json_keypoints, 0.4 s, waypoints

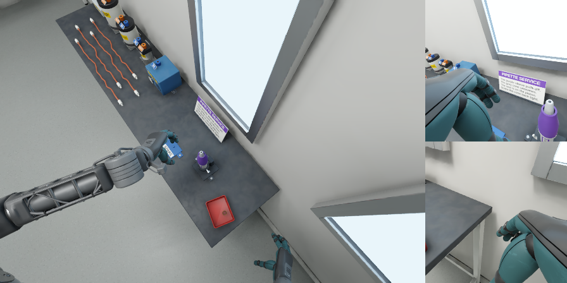R 177 -201 68, 17 39 -91, 91 -42 0, 96, tips 15 -12 123, 21 106 124, 4 106 125, -13 107 122. L 396 207 261, 9 -29 -95, -97 -25 -2, 60, tips 15 -9 124, 24 -85 125, 7 -84 125, -10 -40 66. Base. Camera 214 15 933, 35 10 -93, 27 -96 0
{"right": {"points": [156.8, -247.3, 176.4, 124.8, -176.8, 67.9, 230.2, -225.4, 67.3], "thumb": [15.0, -12.0, 123.1], "index": [21.1, 105.6, 124.2], "middle": [4.0, 106.3, 125.3], "ring": [-12.5, 106.7, 121.6]}, "left": {"points": [385.0, 242.0, 374.9, 357.6, 196.4, 260.1, 435.1, 216.8, 261.5], "thumb": [15.2, -9.1, 124.2], "index": [23.7, -84.6, 124.8], "middle": [6.5, -83.9, 125.0], "ring": [-9.9, -40.0, 66.0]}, "base": [0.0, 0.0, 0.000]}

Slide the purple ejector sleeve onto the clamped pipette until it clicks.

{"right": {"points": [156.6, -246.8, 176.4, 124.7, -176.4, 67.8, 230.0, -225.0, 67.3], "thumb": [14.9, -12.0, 123.1]}, "left": {"points": [370.0, 292.3, 363.9, 345.9, 233.0, 254.9, 423.4, 252.8, 256.3], "thumb": [15.2, -9.0, 124.2], "index": [23.6, -84.7, 124.8], "middle": [6.5, -84.1, 125.0], "ring": [-9.9, -40.0, 66.1]}, "base": [0.0, 0.1, 0.000]}
